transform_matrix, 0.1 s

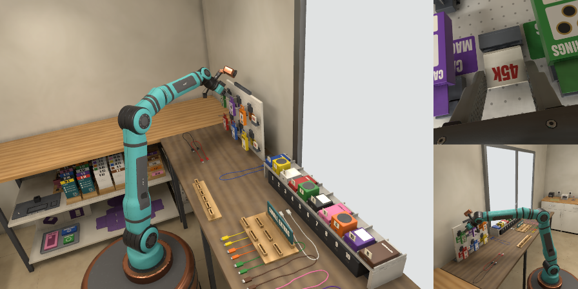R 775 414 1082, 70 -1 -71, 2 100 0, 45. Camera 97 -1264 1759, 28 83 -48, 92 -37 -11
matrix: -0.712 0.021 0.702 0.775 0.015 1.000 -0.014 0.414 -0.702 0.001 -0.712 1.082; gripper: 0.045

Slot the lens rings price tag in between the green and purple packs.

matrix: -0.720 0.020 0.694 0.779 0.018 1.000 -0.011 0.414 -0.694 0.004 -0.720 1.068; gripper: 0.039
